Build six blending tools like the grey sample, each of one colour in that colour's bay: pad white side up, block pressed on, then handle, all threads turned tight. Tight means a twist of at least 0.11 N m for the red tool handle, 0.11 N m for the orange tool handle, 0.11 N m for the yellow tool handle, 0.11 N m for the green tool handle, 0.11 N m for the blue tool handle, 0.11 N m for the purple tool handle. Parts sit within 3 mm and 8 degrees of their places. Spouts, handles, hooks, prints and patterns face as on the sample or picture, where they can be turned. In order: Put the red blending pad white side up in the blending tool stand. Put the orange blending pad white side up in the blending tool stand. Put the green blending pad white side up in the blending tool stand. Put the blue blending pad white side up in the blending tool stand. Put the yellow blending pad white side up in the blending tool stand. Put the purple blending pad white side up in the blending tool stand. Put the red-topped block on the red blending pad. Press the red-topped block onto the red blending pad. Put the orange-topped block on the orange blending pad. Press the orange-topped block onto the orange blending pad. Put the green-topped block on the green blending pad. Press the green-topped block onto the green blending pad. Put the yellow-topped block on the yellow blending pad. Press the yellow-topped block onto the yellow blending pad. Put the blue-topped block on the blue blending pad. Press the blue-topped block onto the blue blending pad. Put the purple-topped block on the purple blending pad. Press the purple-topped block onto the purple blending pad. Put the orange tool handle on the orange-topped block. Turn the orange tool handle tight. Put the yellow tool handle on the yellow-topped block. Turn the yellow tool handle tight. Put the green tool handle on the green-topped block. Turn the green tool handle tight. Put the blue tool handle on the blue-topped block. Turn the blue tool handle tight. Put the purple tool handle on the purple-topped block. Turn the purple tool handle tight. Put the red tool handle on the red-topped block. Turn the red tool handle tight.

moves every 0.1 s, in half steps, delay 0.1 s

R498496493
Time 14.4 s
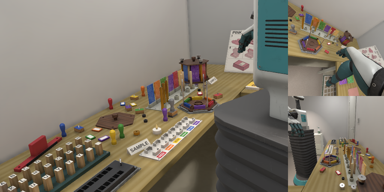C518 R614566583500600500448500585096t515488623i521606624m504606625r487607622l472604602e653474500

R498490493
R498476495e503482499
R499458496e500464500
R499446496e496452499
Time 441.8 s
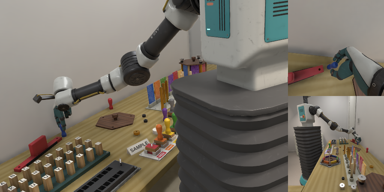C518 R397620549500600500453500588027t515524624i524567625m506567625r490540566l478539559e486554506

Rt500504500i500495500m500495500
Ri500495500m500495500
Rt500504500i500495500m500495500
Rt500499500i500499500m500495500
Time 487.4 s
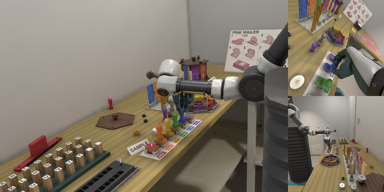C518 R527612542499600501567500575014t510531623i524559625m506560625r490542556l478542551e575566477

R499504496498564499500
R500504494498542499500t513524492
R500502494498532499500
R501496498500490500500t516525491i498489496m498484493
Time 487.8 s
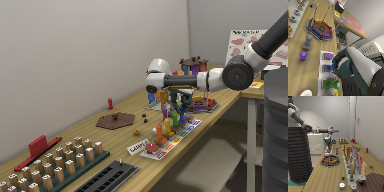C518 R527612542499600501590500543013t507531623i524557625m508561626r490543556l478542551e568559482

hold
Rt518526491
hold
hold
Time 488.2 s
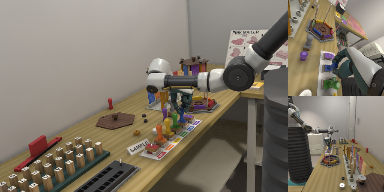C518 R527612542499600501587500549013t509531623i524558625m507561625r490543556l478542551e570561480

R499502496
R498506493t517526490i497488495
R498510493500500500500
R498514493
R499516491498496499500
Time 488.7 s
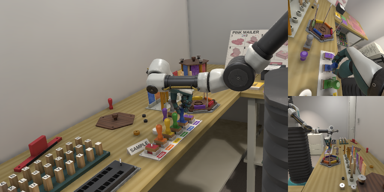C518 R527612542499600502587500550013t509531623i525558625m507561625r490543556l478542551e570561480

R498516493498494499500
R496516492498492499500
R496518492498494499500
R496518492498494499500t507524492i497488496m499486494
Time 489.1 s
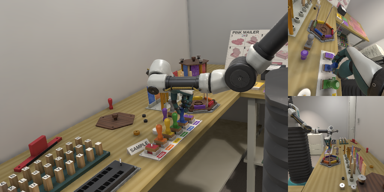C518 R527612541499600502584500554013t510531623i525558625m507561625r490543556l478542551e571562479

hold
hold
R498518493
hold
